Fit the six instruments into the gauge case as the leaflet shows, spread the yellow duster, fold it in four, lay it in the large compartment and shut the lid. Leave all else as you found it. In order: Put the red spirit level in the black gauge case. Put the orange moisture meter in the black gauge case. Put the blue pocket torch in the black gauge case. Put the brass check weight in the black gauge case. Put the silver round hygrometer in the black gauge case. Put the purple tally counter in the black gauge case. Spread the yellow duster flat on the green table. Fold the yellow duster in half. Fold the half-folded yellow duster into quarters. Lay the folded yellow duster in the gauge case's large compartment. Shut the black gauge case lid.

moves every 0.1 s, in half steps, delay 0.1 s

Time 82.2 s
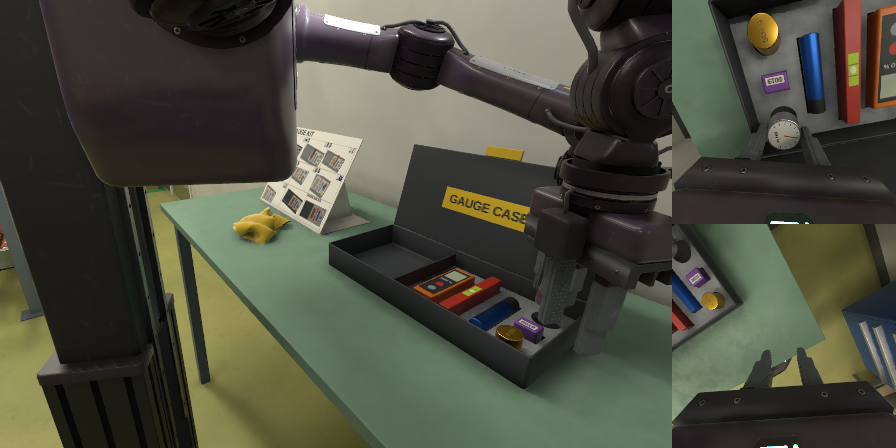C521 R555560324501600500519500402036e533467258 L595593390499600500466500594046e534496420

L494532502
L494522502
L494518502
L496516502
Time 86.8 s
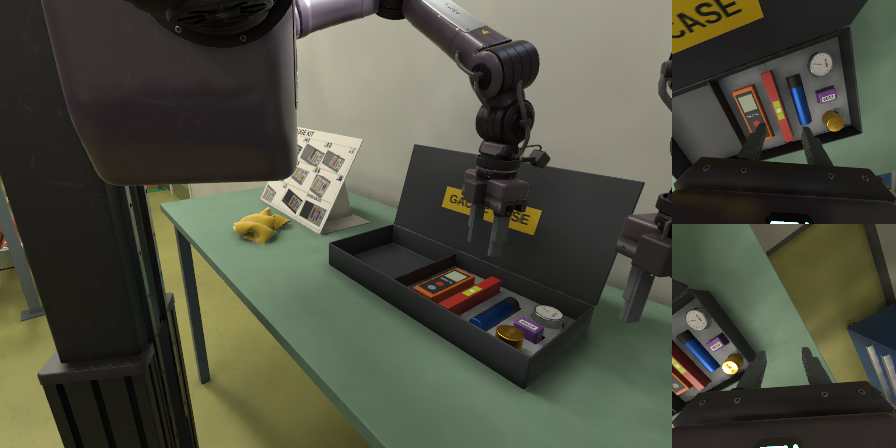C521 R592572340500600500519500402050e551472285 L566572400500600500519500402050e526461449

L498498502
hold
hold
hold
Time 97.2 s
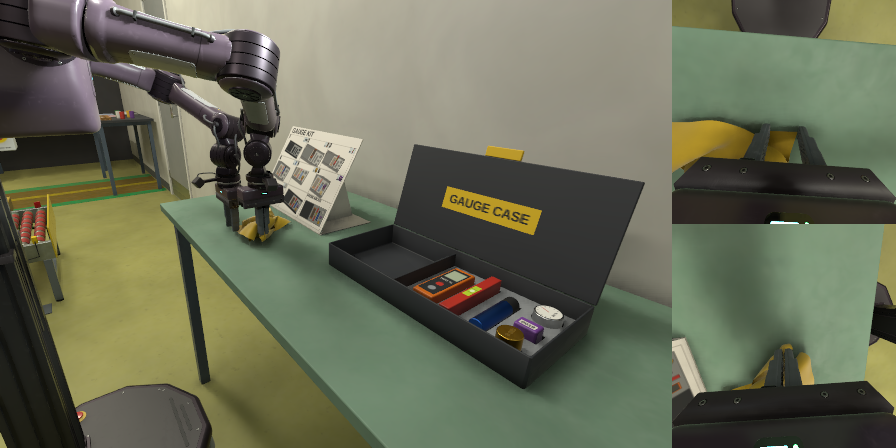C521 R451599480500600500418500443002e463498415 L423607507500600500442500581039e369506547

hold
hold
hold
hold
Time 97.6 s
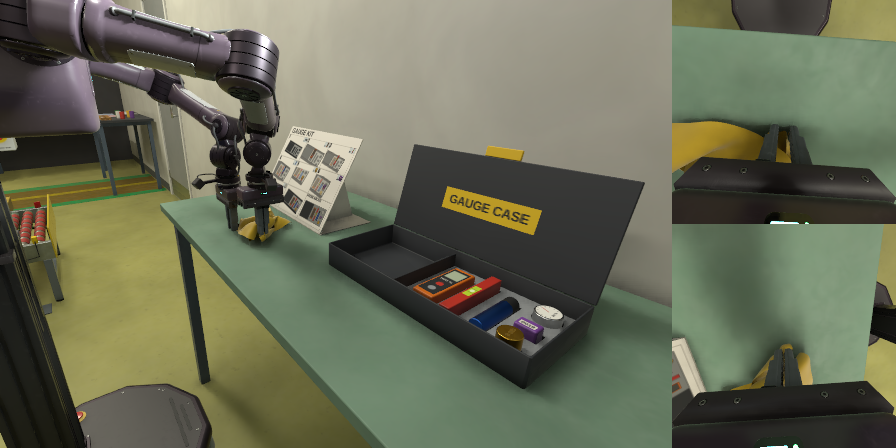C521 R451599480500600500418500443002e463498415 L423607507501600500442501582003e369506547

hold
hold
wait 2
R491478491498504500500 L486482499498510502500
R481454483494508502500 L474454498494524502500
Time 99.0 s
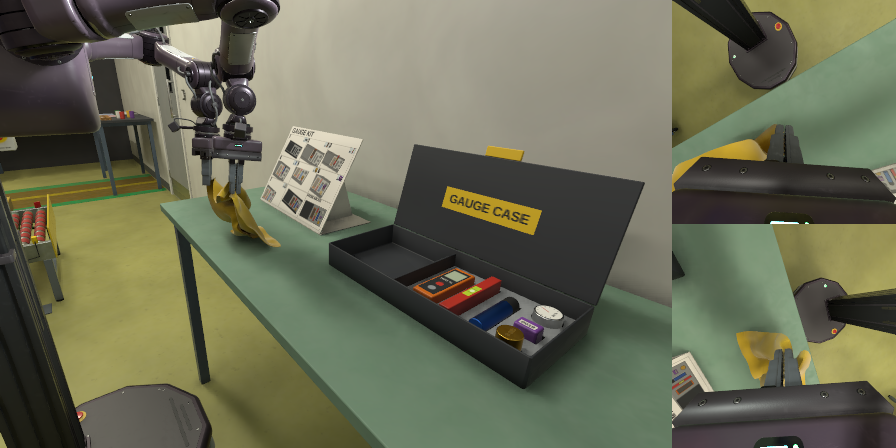C521 R435563467487598488407483466002e463463408 L404568506491598485506515599002e355471559

R447412459489518511500e478426473 L439400484484554505500e464418494
R445416457489516511500e480446467 L439404482484554507500e465414486
R445418457489516509500e480452463 L439406480486556507500e467420482
R451424459491516509500e480454465 L440412478486554505500e465438482
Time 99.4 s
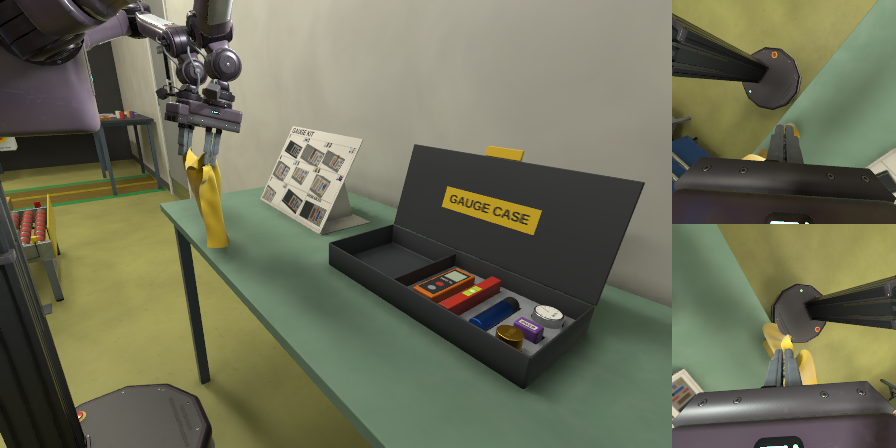C521 R424544458478596483405475480002e458450401 L391546503480596481543526586002e346453557

R460440468493512508500e484470471 L451430483488542505500e471448484
R471458478494510506500 L465452488492530505500e481454481
R485478489 L482474493496516502500e491474487
Le500492496
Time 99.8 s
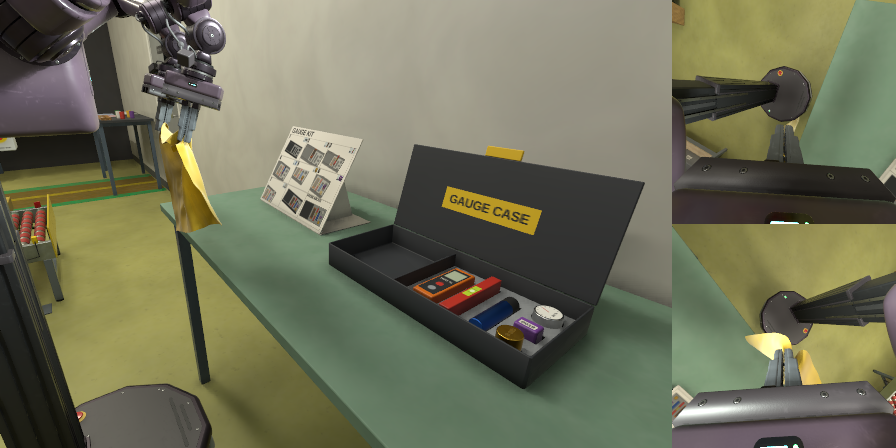C521 R417533452473594481405471490002e456445395 L382533500473594481565533569002e341444554

R498500500
hold
hold
R496498498500500500500
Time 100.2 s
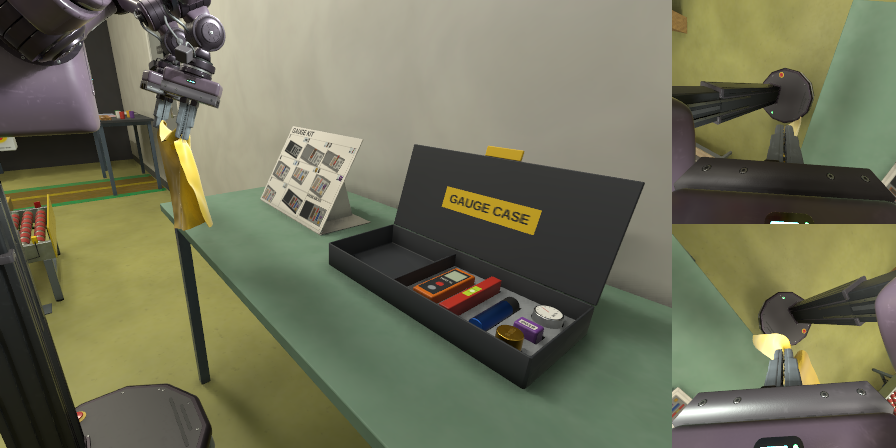C521 R417533452472594480405470490002e456445395 L382533500472594480565533568002e341444554

hold
L498498496
hold
hold
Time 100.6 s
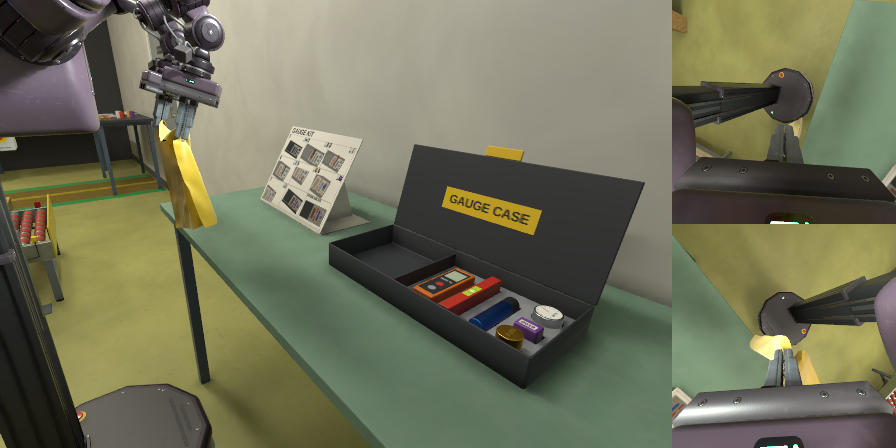C521 R416533452472594480405470490002e456445395 L382532499472594480565533568002e341444554

hold
hold
hold
hold
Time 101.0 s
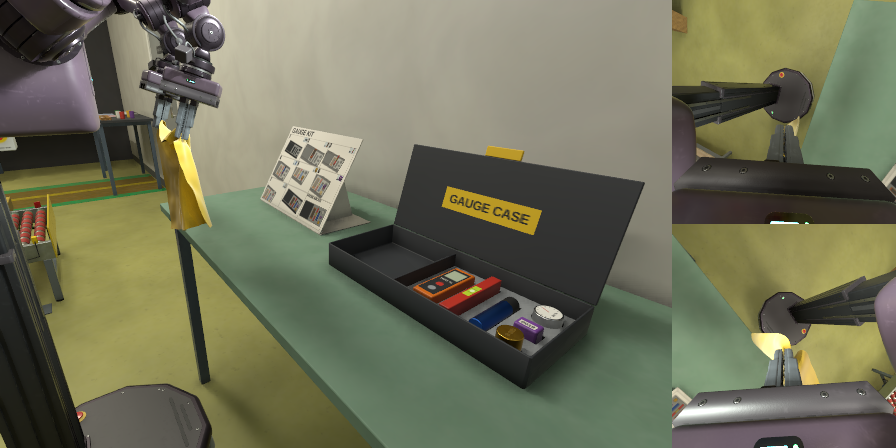C521 R416533452472594480405470490002e456445395 L382532499472594480565533568002e341444554

hold
hold
hold
hold
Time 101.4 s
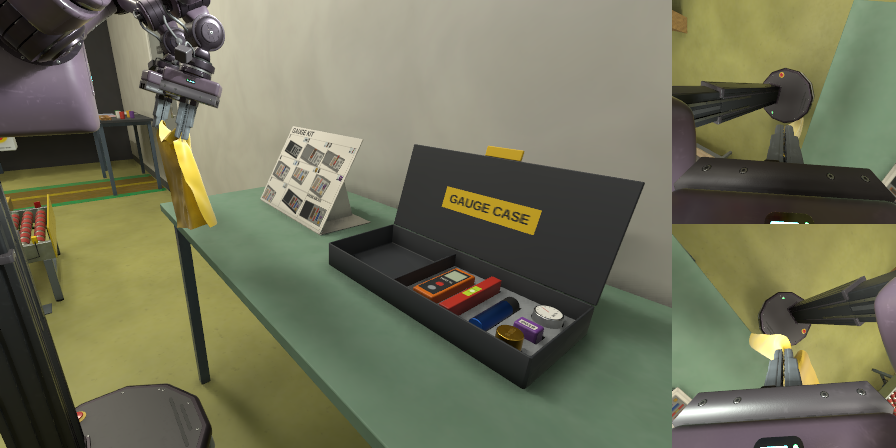C521 R416533452472594480405470490002e456445395 L382533499472594480565533568002e341444554

hold
hold
hold
hold
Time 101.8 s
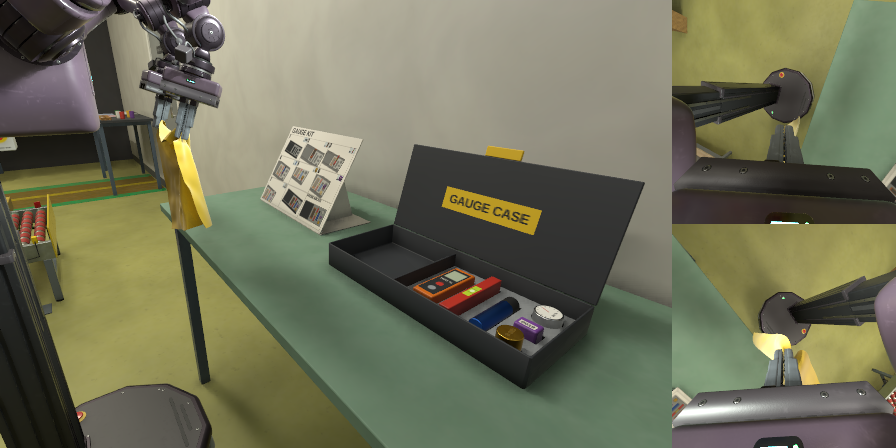C521 R416533452472594480405470490002e456445395 L382532499472594480565533568002e341444554

hold
hold
hold
hold
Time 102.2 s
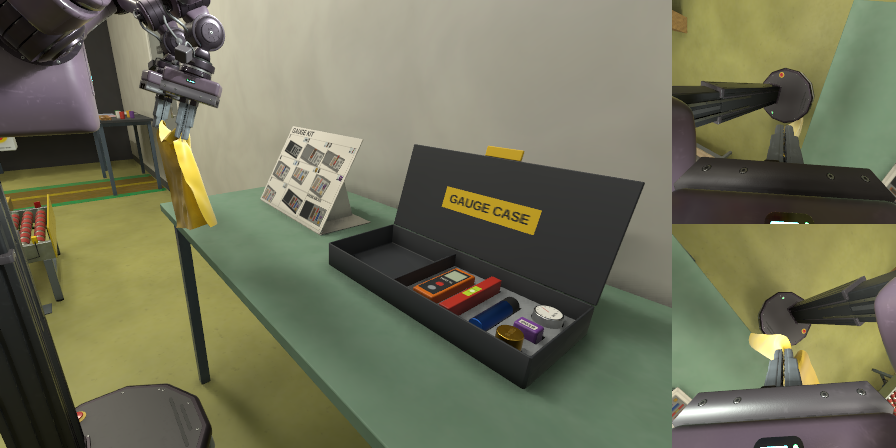C521 R416533452472594480405470490002e456445395 L382532499472594480565533568002e341444554

hold
hold
hold
hold
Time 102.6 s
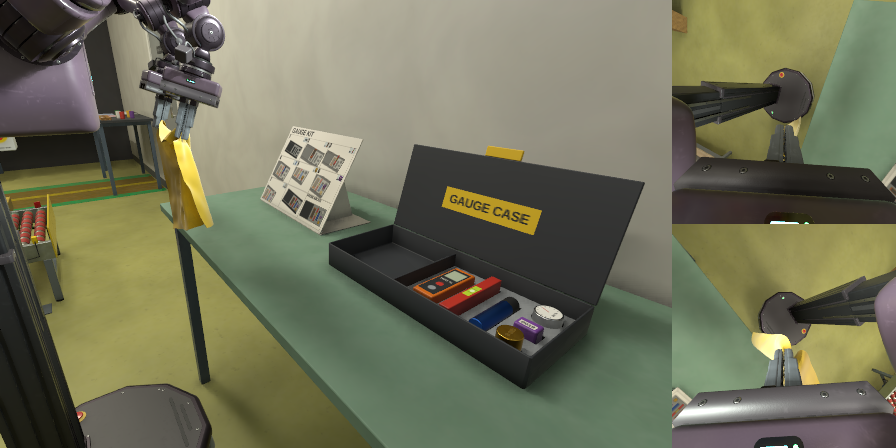C521 R416533452472594480405470490002e456445395 L382533499472594480565533568002e341444554

hold
hold
hold
hold
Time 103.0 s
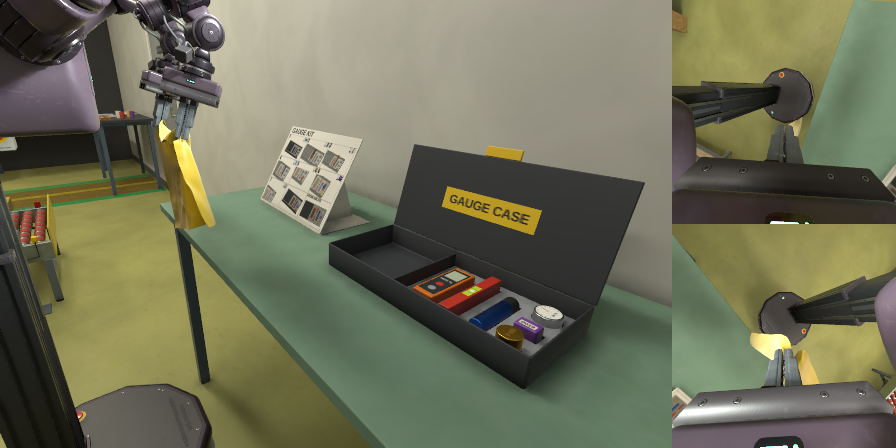C521 R416533452472594480405470490002e456445395 L382533499472594480565533568002e341444554

hold
R502508496496512498500 L498508502
R506518496494528494500 L496516504
R510528495489542491500 L498518506500500498500
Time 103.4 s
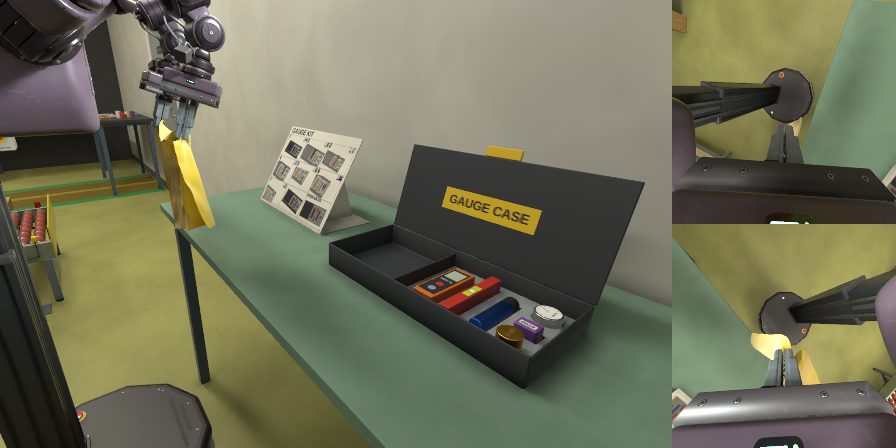C521 R417534451472594480404471496002e457447395 L382534500472594480565533568002e341445554

R512534493487550487500 L499518508
R511536491487552485500 L497528510502500498500
R509534491489550487500e508518499 L495538514504500498500
R508528494491540491500e504512500 L495538514
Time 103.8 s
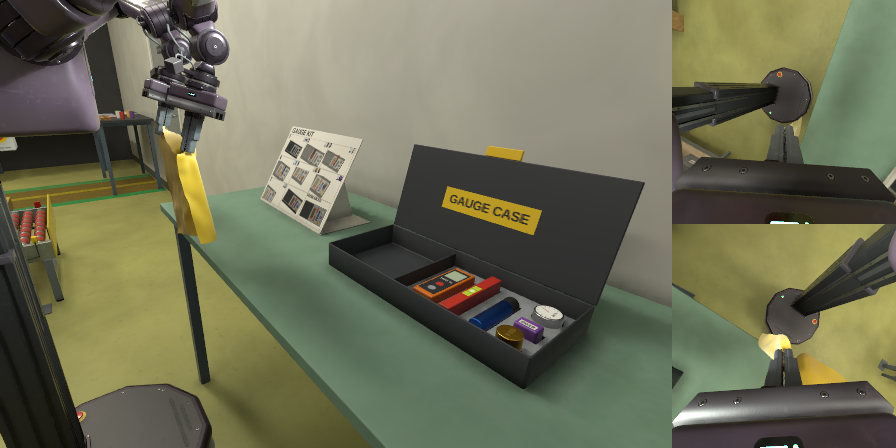C521 R420541450474595481408481534002e459452395 L382540502474595481566532568002e342448556

R506518496494528492500 L497532512502500498500
R504508496496514496500 L497516508
L494504502
L494500500502500500500
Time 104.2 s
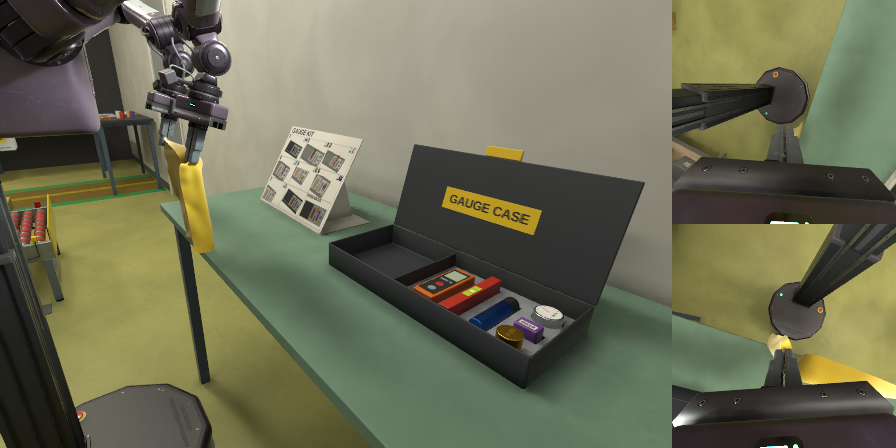C521 R421545450474595482414486550002e460453395 L382545504475595481566531568002e342450557

R500498494500500498500
hold
hold
L494500502
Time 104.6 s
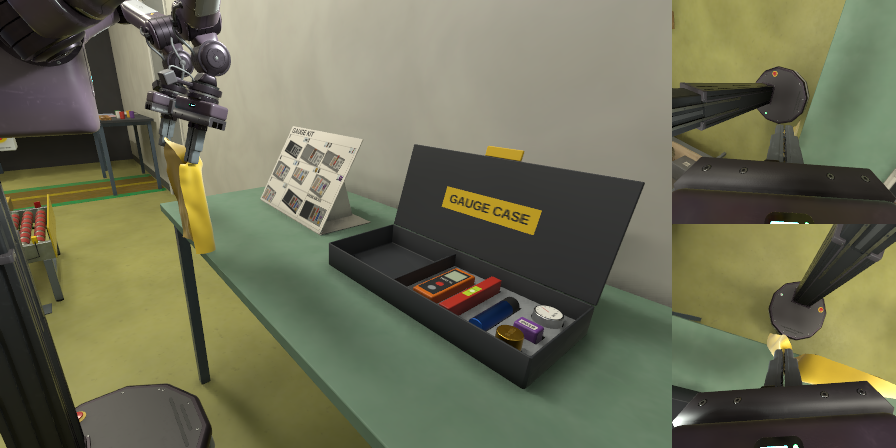C521 R421545450475595482414487550002e460453395 L382545504476595481566530569002e342450557

hold
hold
hold
hold
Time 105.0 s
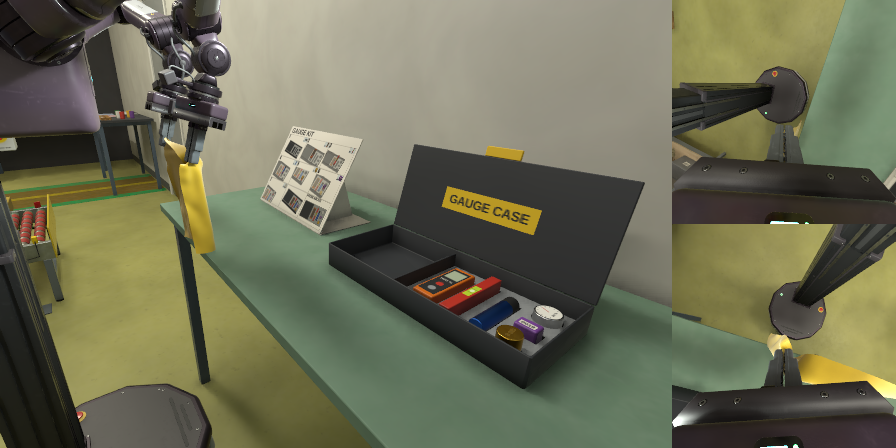C521 R421545450475595482414487550002e460453395 L382545504476595481566530569002e341450557

hold
hold
hold
hold
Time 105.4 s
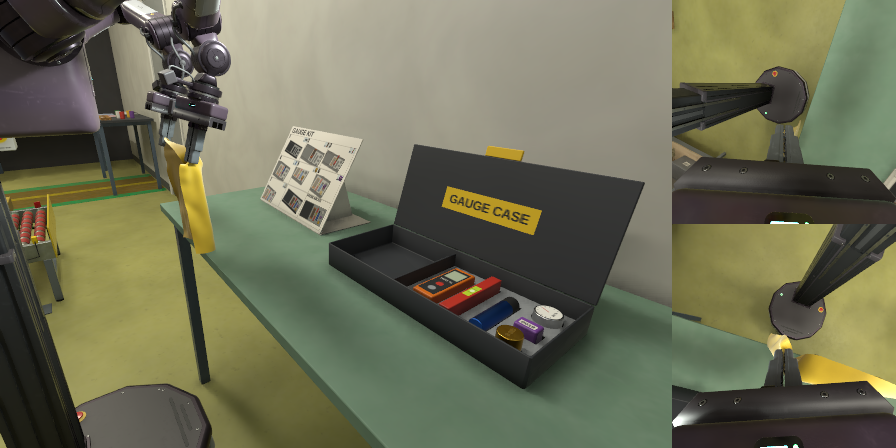C521 R421545450475595482414487550002e460453395 L382545504476595481566530569002e341450557

hold
R508510507 L512510507
R517526521502500498500 L533522516502500500500e537500490
R528538530504500496500 L550540527506500496500
